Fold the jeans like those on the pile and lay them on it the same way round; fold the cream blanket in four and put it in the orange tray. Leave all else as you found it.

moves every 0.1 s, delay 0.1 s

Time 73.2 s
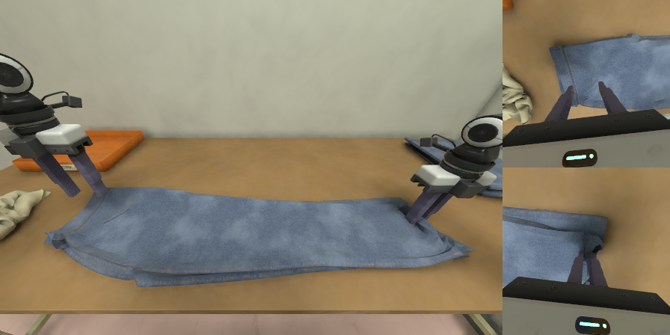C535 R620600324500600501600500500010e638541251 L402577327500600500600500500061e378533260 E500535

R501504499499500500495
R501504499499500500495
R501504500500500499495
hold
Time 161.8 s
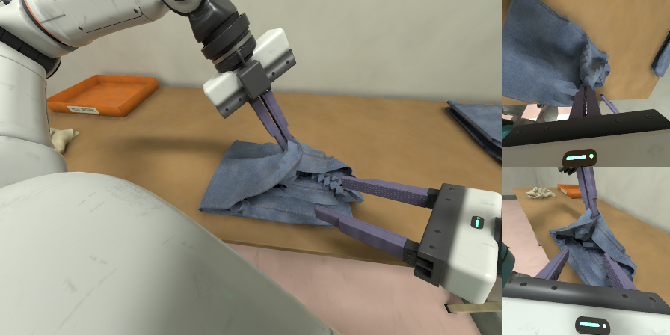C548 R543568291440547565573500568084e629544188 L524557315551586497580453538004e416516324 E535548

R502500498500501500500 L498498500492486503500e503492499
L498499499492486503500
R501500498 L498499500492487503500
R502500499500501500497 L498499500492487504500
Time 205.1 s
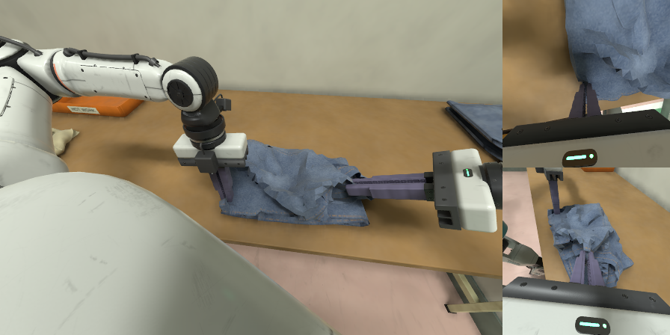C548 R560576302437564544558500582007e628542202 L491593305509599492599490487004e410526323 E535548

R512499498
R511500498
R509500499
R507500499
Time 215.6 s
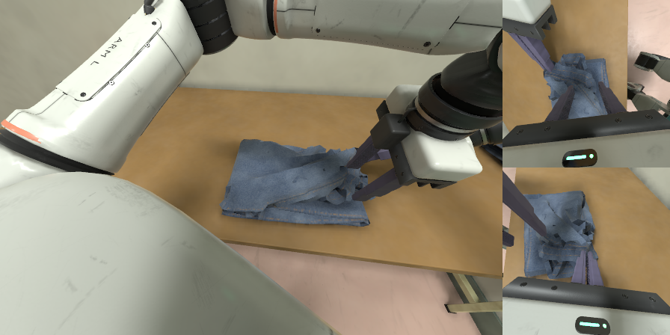C548 R577579328438571534549500587004e618541230 L559570301503597524488524404060e491505320 E535548

L498501503500497500500
L496502506499495500500
L494503508498492500500e494499503
L493504510498490500500
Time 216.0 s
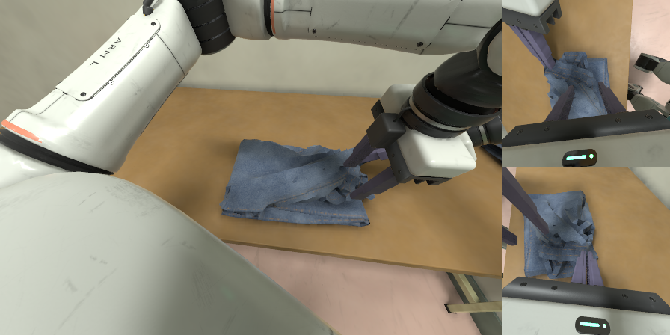C548 R577579328438571534549500587004e618541230 L558571303502597523493523403060e490506320 E535548

L493504511498489500500
L493504511497489500500
L493503510497490500500
L494503509498491500500
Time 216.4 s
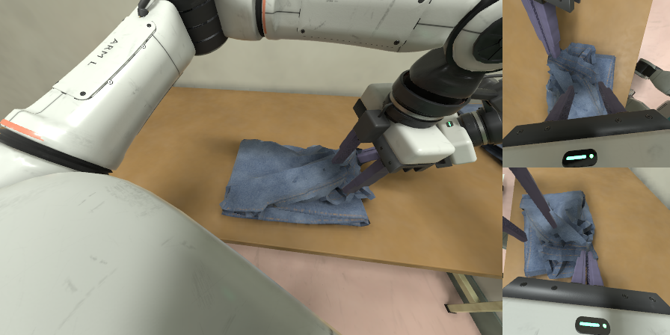C548 R577579328438571534549500587004e618541230 L555573308498598518511519402060e486507323 E535548

L495503507499493500500
L496502505499495500500
L498501503
hold
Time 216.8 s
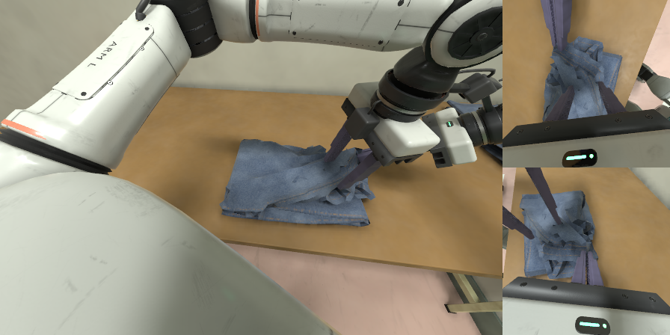C548 R577579328438571534549500587004e618541230 L553574310497599517518517403060e484507324 E535548

hold
hold
L500499497502498501500
L499499494504495501496
L499500492506493502500
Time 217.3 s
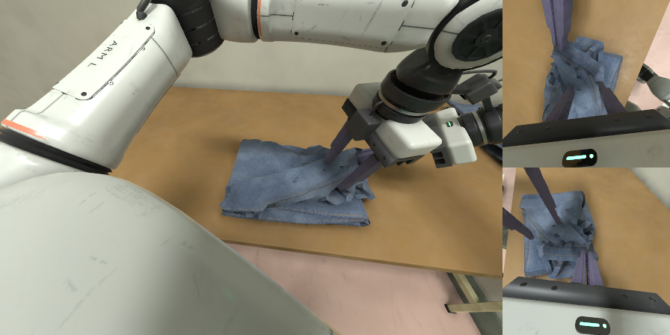C548 R577579328438571534549500587004e618541230 L553573309495598519522520404060e486506323 E535548

L498500491507492503492
L498500492508491503500
L498500493508490503489
L498500495508491503500
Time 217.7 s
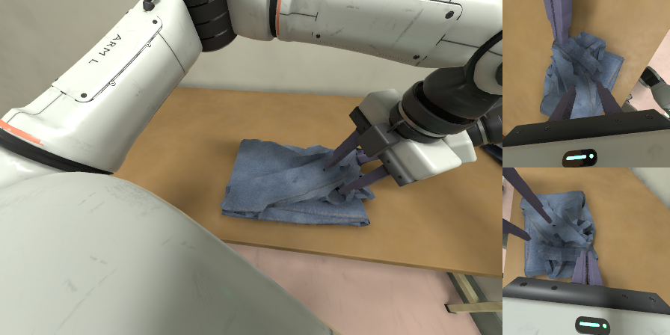C548 R577579328438571534549500587004e618541230 L552573306488595530533532411049e493504318 E535548

L498500496507491503497
L499500498506492502500
L499501500505494501500e508495491
L499503501503497501500
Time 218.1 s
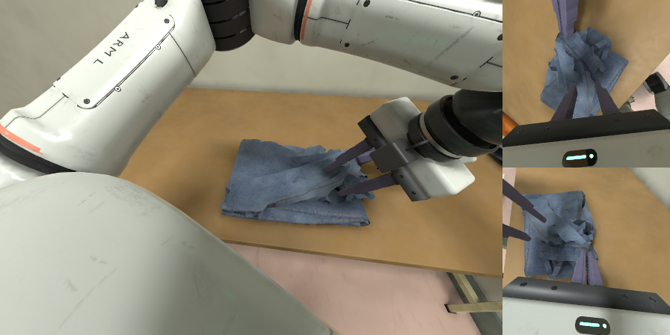C548 R577579328438571534549500587004e618541230 L551574305481591537542541419046e498502313 E535548

L498506501
L498509502
L498510503
L498510504
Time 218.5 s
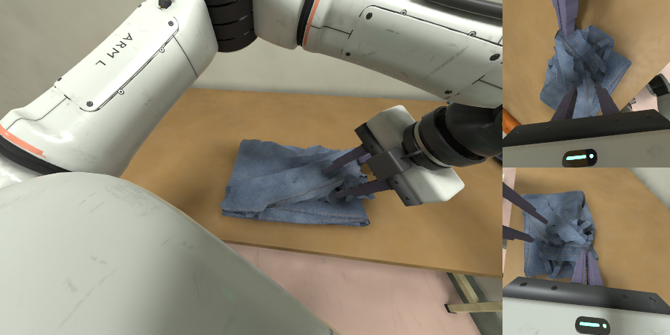C548 R577579328438571534549500587004e618541230 L551577305480591537542542420046e498503313 E535548

L497510505
L498508505
L499506503
hold
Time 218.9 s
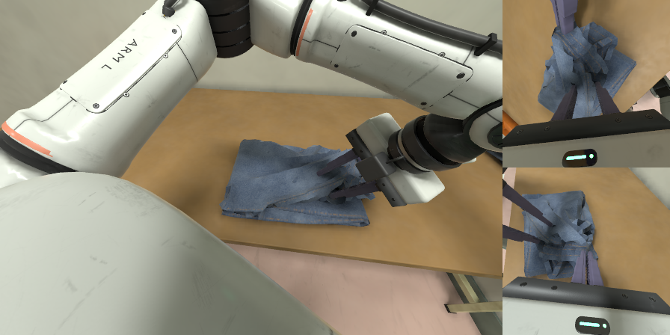C548 R577579328438571534549500587004e618541230 L550581307480591537542542420046e497505315 E535548

L500501501
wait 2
L500499500500500500490
hold
L500500500
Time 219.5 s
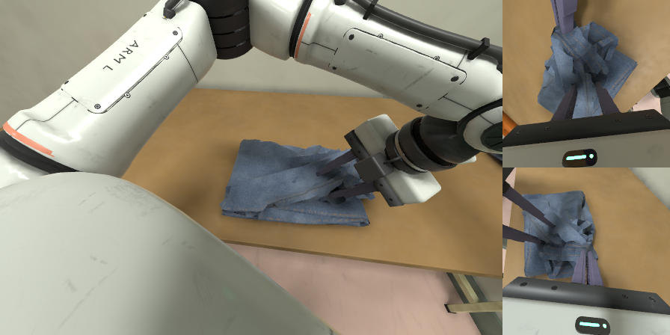C548 R577579328438571534549500587004e618541230 L550581307480591537542542420046e497505315 E535548

hold
L500500500500500500490
L500500500500500500491
hold
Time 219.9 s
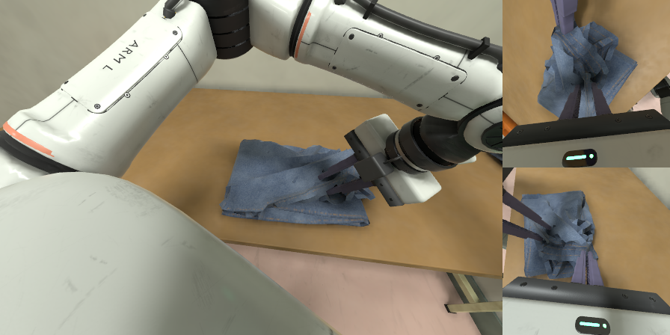C548 R577579328438571534549500587004e618541230 L550581308480591537542542420026e497505315 E535548

L500501500
L500501500500500500490
hold
hold
hold
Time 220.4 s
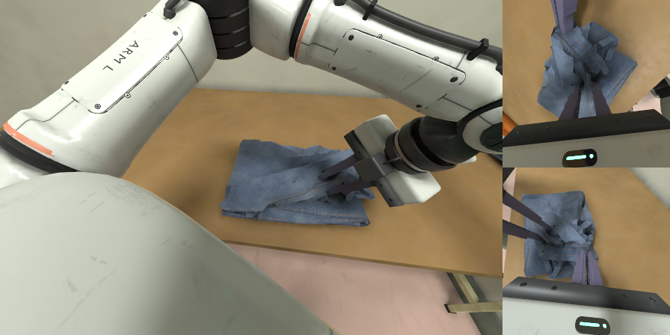C548 R577579328438571534549500587004e618541230 L550581308480591537542542420027e497505315 E535548

hold
hold
L500501500500500500493
L500501501
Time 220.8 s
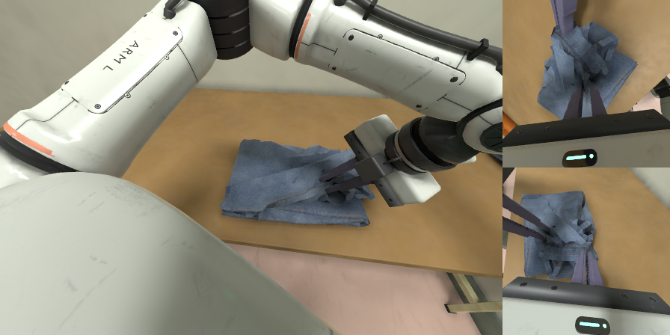C548 R577579328438571534549500587004e618541230 L550581308480591537542542420010e497505315 E535548

L499501501500500500497
hold
L500500500500500500505
hold
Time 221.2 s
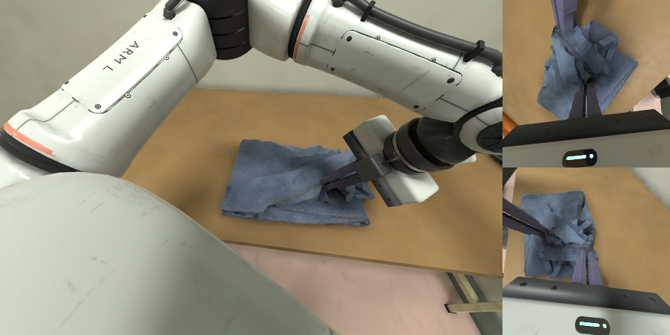C548 R577579328438571534549500587004e618541230 L550581308480591537542542420005e497506315 E535548

hold
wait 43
L500500500500500500495
L500500500500500500495
L500501500500500500495
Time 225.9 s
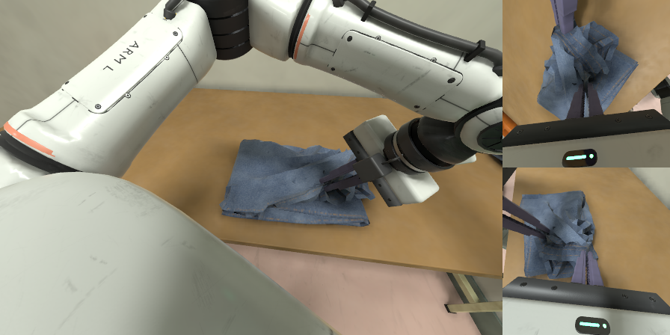C548 R577579328438571534549500587004e618541230 L550581308480591537542542420009e497506315 E535548

hold
hold
L500500500
hold
L500500500500500500490
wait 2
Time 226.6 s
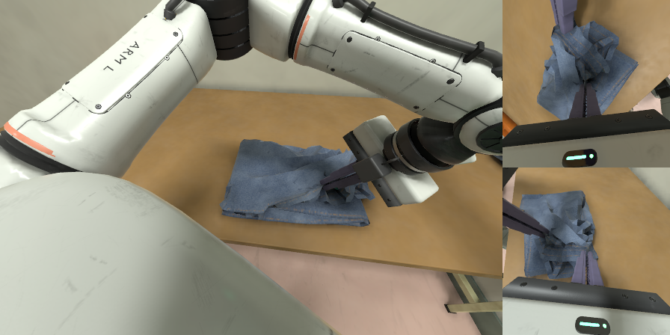C548 R577579328438571534549500587004e618541230 L550582308480591537542542420003e497506315 E535548

hold
hold
hold
L500501500
hold
hold
hold
R500500500500500500536
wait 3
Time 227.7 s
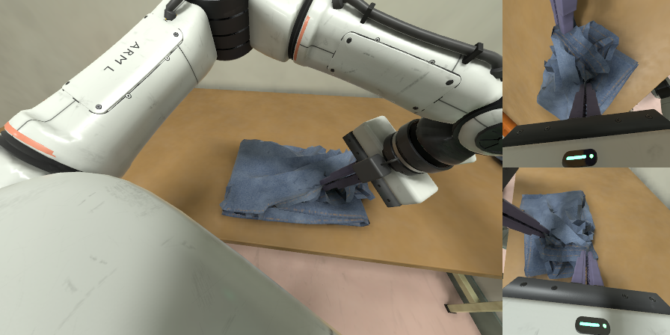C548 R577579328438571534549500587022e618541230 L550582308480591537542542420003e497506315 E535548

hold
hold
hold
hold
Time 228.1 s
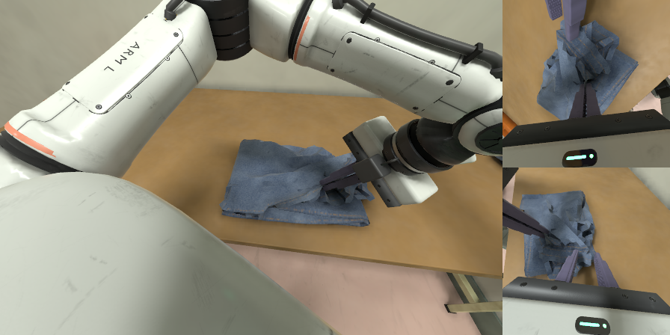C548 R577579328438571534549500587040e618541230 L550582308480591537542542420003e497506315 E535548

R501498500 L500499500
R504495499 L500497500
R506492497 L499494500
R508490496 L499492499
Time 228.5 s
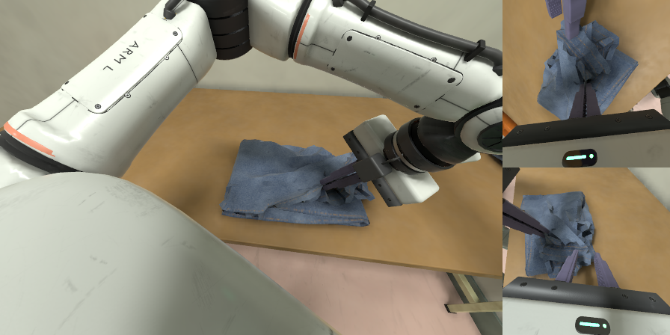C548 R579577327438571534549500587040e618540230 L549581308480591537542542420003e497505315 E535548

R509490495 L499490499500501500500
R510492494501501501500 L498488500500502500500
R509493492501502502507 L497486501501505500500
R509495491502502503500 L497484501501510500500
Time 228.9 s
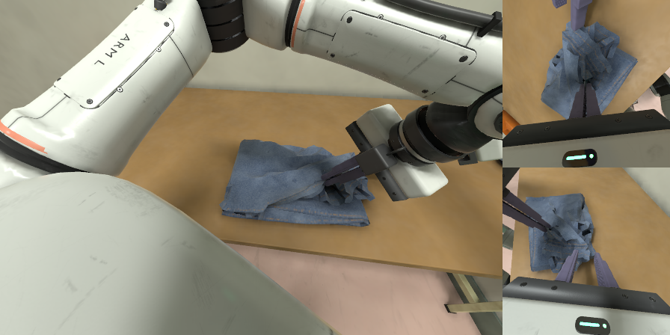C548 R582573325438570536550500587040e620539226 L549575308482591538539542418003e495503315 E535548

R509496489502503503513 L496481501501512501500e488487500
R509497488502503504500e510502479 L494479502501513501500e486486500
R509496486502503504509 L493477502502513501500
R509496485502503504500 L492476502502513500500
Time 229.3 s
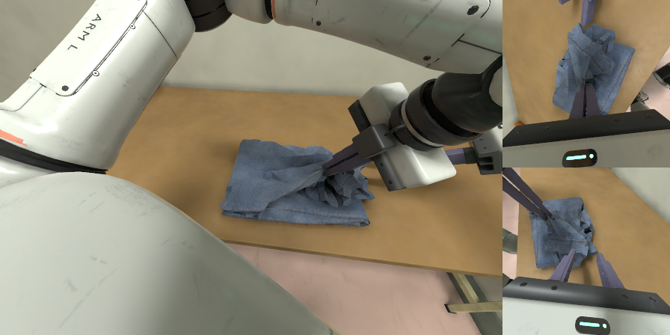C548 R586572320436566540553500585058e623540220 L547568308488590542524544414003e490498316 E535548

R508497485502504504506 L492475502501513501500e480485501
R506497486503504504500 L491474503501513501500e478480497
R504497487503503504506 L490474502501513501500e476481496
R503497489502503504500 L490475502501512500500e476486499
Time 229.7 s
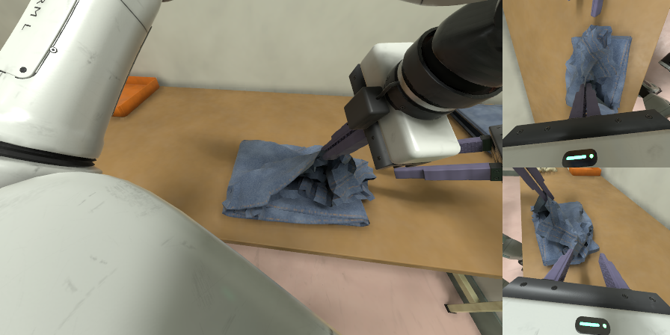C548 R589570313435559547559499581070e627543207 L542555309498589546504546411003e479490316 E535548

R501496490501502503503 L489475502501509500500
R500495491 L487475502e481489498
R499496492500500500503 L485476502e481488495
R499496493 L484476501e480487493
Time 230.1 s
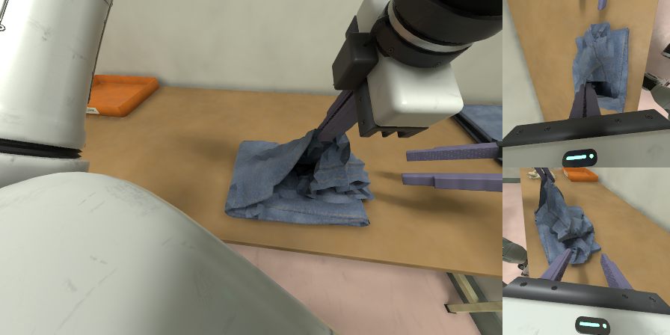C548 R589568309435557549560500580076e628543202 L537545310502588547497547412003e469485315 E535548

R499495493500500500503 L483476502e478485491
R500494494 L483477502e477484488
R499495496 L485481501e481487490
R499497497 L489486501e487493494
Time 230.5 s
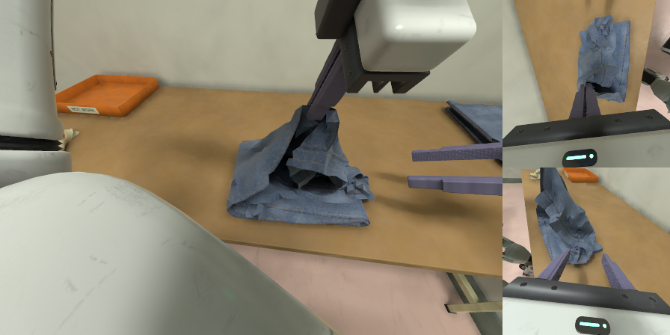C548 R589566307435557550560500580079e629542200 L530535311502588547497547412003e460479311 E535548

R500498498 L494491501
hold
L499499500
hold
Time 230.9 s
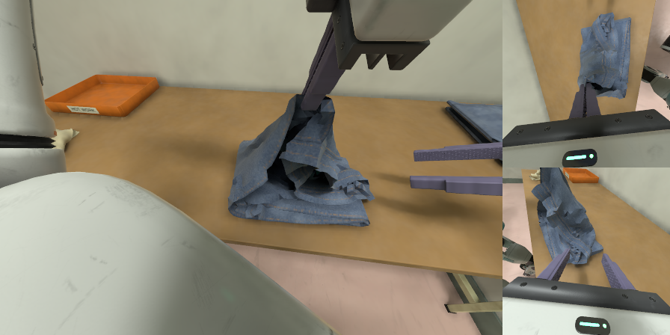C548 R589565306435557549560500580079e629542199 L528533311501588547497547412003e458478310 E535548

L500499500500501500500
hold
hold
hold
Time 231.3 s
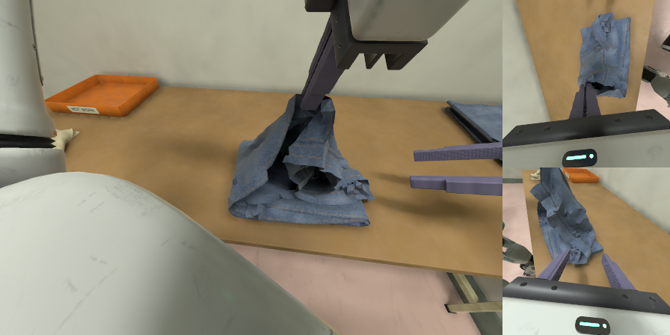C548 R589566306435557549560500580079e629542199 L528533311502588547497547412003e458478310 E535548

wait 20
R500501499497502502500
R499503499494504504495
R499505498491505507500
R499507498488507508491
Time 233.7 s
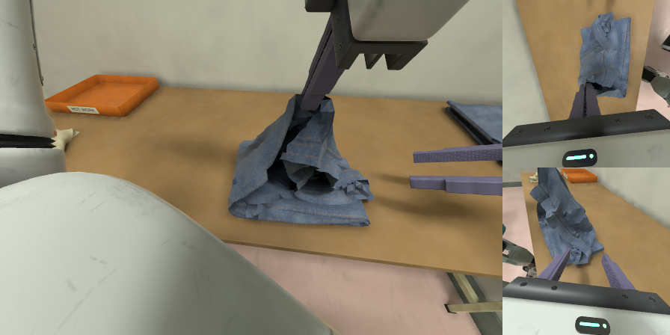C548 R589566306434558549563505578079e629542199 L528533311502588547497547412003e458478310 E535548

R499507498487508509500
R498506498487507509487
R498507497487507509500
R498507497487507509496
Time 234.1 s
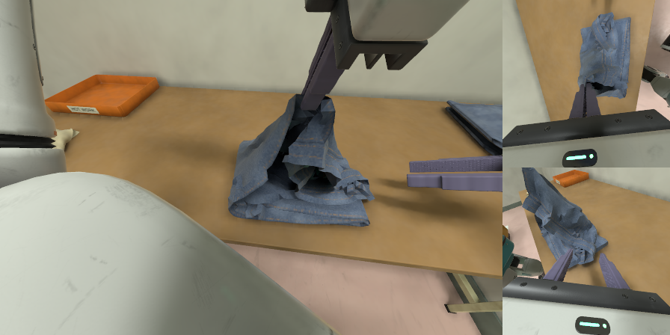C548 R588569305431557545569531566066e628543201 L528533311502588547497547412003e458478310 E535548

R498507497487508509500e500498501
R498507498487508508496e500498502
R499506498487507508500e500498503
R499506498487507509496
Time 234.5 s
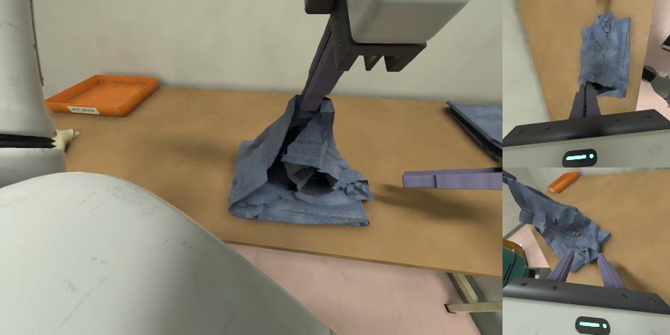C548 R587572304429557542570551549058e628542202 L528533311502588547497547412003e458479310 E535548

R499506498487508509500
R498506497487508509496
R498506498487507509500
R499506498488507509496
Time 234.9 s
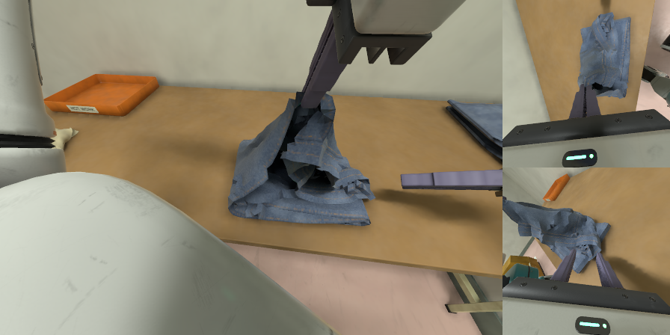C548 R587574303426555539567567532050e628542202 L528532311502588547497547412003e458478310 E535548

R498507498488508509500
R498507498487508508497
R498506498488507508500
R499504498490506507500 L500500500
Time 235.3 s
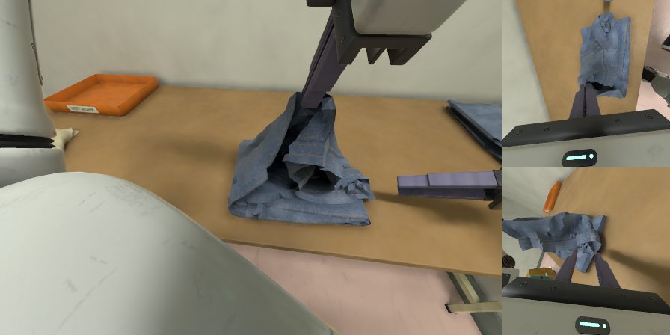C548 R586577302423552537559581508043e628543202 L528532311502588547497547412003e458478310 E535548

R500504499492504505500e500497502
R500503499494503504500
hold
hold
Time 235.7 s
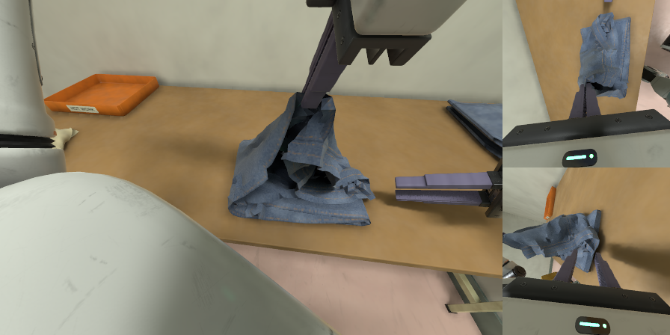C548 R586578302422550537553585496043e628543203 L528532311502588547497547412003e458478310 E535548

R499500500500500500500
hold
R500500500
hold
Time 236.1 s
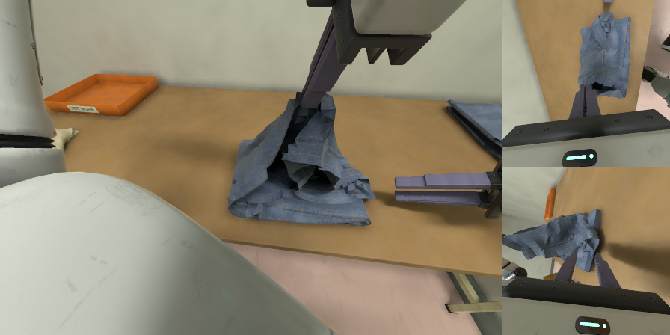C548 R586579302422550537552585495043e628543202 L528532311502588547497547412003e458478310 E535548

hold
R498503501
R495507502
R492510503
R491511504
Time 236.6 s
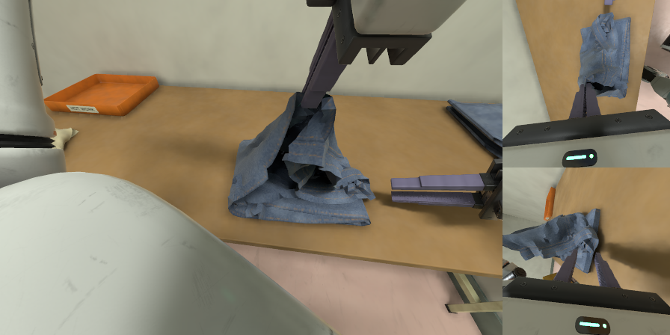C548 R584581302422550536552585495043e628544203 L528532311502588547497547412003e458478310 E535548

R491510504
R492509503
R492507504
R491506504
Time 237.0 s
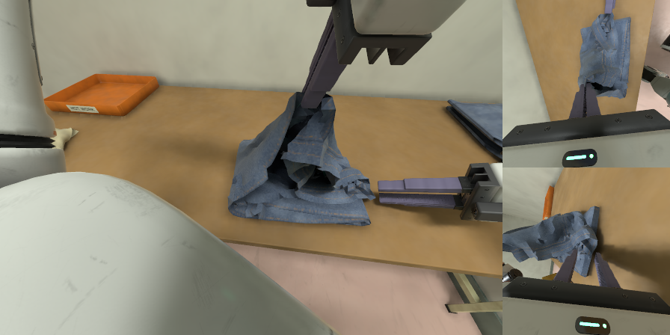C548 R580585304422550536552585495043e627546205 L528532311502588547497547412003e458478310 E535548

R492505504
R493504503
R495503502
R496502502
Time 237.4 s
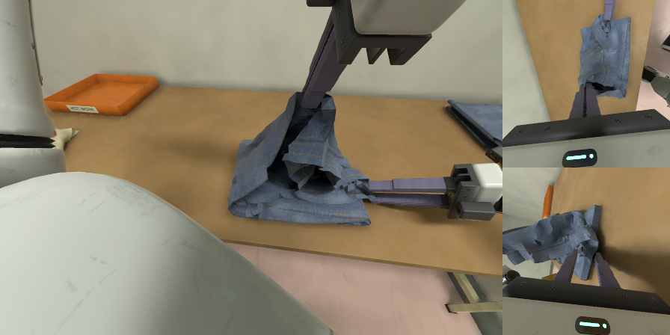C548 R577587306422550536552585495043e627547206 L528532311502588547497547412003e458478310 E535548

hold
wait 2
R500500500500500500490
hold
hold
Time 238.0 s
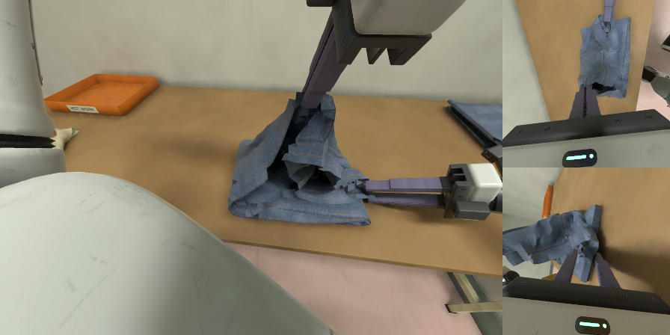C548 R576587306422550536552585495043e627547206 L528532311502588547497547412003e458478310 E535548

hold
hold
hold
R500500500500500500492
R499500500
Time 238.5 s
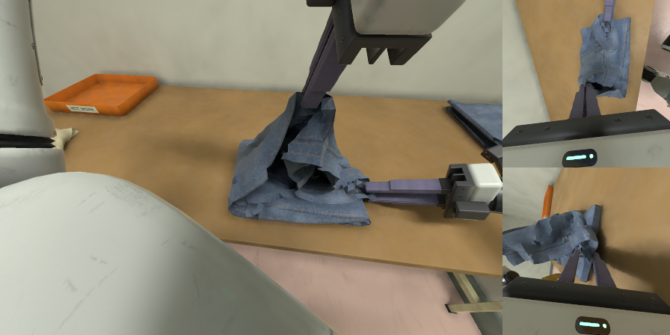C548 R576587306422550536552585495026e627547206 L528532311502588547497547412003e458478310 E535548

R499500500500500500491
R498500500
R498500501500500500493
R498500501
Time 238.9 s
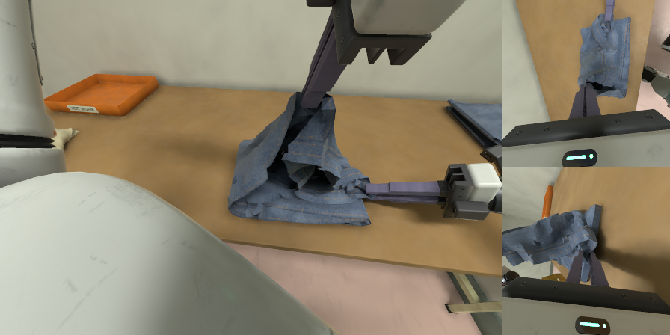C548 R576587306422550537552585495009e627547207 L528532311502588547497547412003e458478310 E535548

R498500501500500500495
R498500500500500500495
R498500500
R498500501
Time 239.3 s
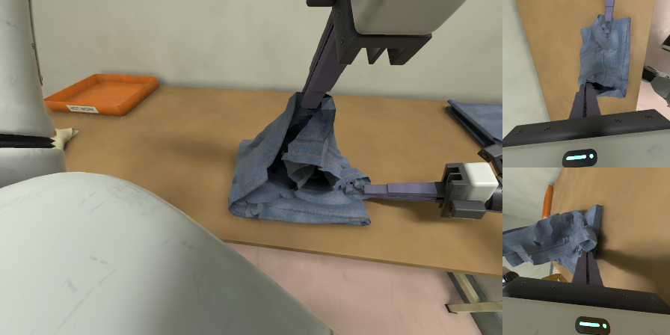C548 R575587306422550537552585495002e627547207 L528532311502588547497547412003e458478310 E535548

hold
hold
hold
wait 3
R501500499 L497499501500500498500
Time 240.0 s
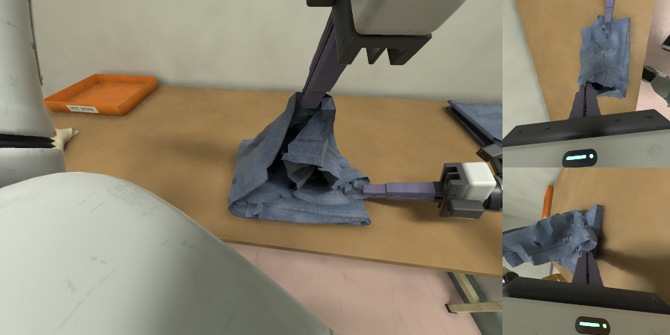C548 R575587307422550537552585495002e627547207 L528532311502588547497547412003e458478310 E535548

R502499498 L494498502499500497500
R503498498 L491497504498500495500
R504497497 L490497505497500494500
R505497497 L489497506497500494500e475505508
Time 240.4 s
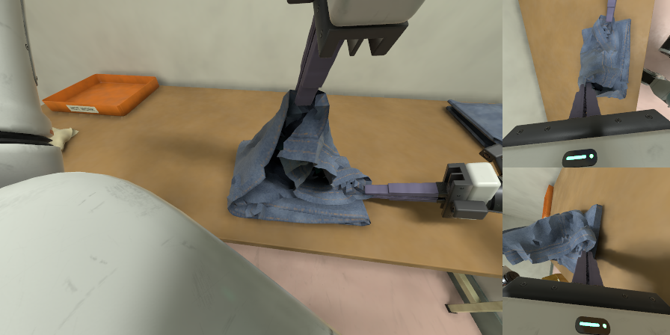C548 R576587306422550537552585495002e627547206 L524531313508589544500544410003e451480313 E535548

R504497497 L489496506497501494500
R505498497 L489496505497501493500
R505498497 L489497505497500493500
R505497497 L489497505497500494500
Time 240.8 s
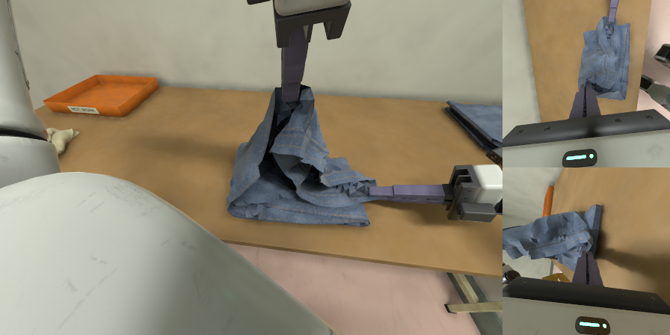C548 R578586304422550537552585495002e627547205 L520531315518590540503540408003e439485316 E535548

R504497496 L489497505498500494500
R504497496 L488496506498500494500
R504497497 L489496506497500493500
R505497498 L490497505497500494500
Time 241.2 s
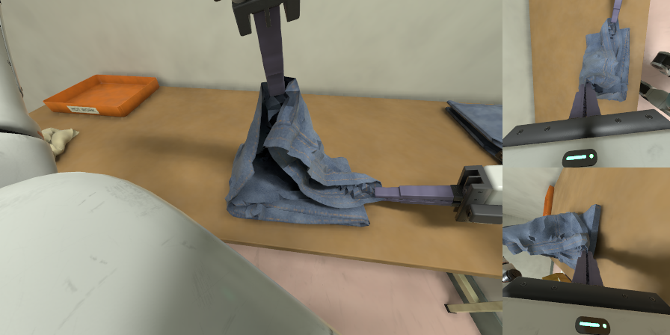C548 R580585303422550537552585495002e627547204 L515530318527589536507536407003e429491318 E535548

R504498498 L491497504498500495500
R503498498 L493497503498500496500
R502498498 L495498502499501497500
L497499501
